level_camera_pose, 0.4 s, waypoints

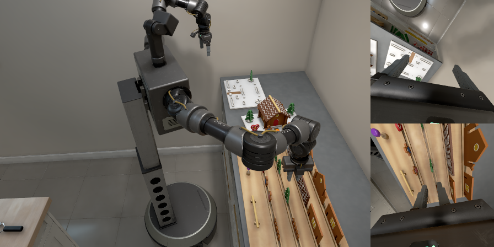R 362 980 685, 0 100 0, 100 0 -4, 24. L 47 856 1646, 0 100 0, -32 0 95, 110. Base. Camera 1189, -7 67 74, 100 10 0
R591745421500600500600500496024 L512714661500600500468500595110 B500500500

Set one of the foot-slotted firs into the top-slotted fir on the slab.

R591781422500600500600500497024 L512714662
